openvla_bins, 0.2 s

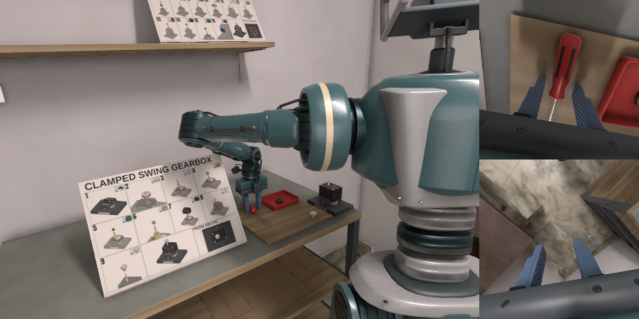R 637 23 964, 6 95 30, -100 4 5, 41. L 48 182 1078, 6 95 31, 87 -19 45, 40. Base. Camera 530, -6 -95 -30

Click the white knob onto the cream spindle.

128 128 128 128 128 128 94 130 107 120 128 130 129 100 128 128 128
